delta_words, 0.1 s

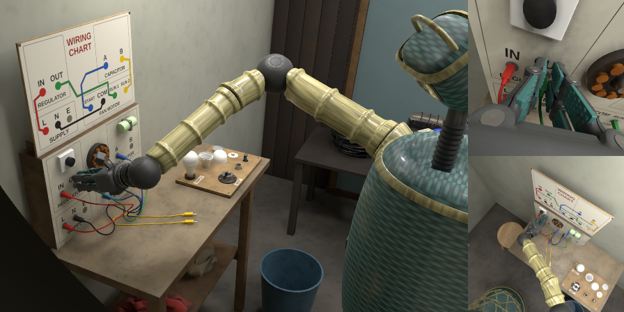R -397 719 1134, -84 38 38, 41 -1 91, 11. Camera 907, 2 48 88, 100 -5 0

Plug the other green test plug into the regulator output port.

R left 3 down 1 away 1 tipaway 0 open 15
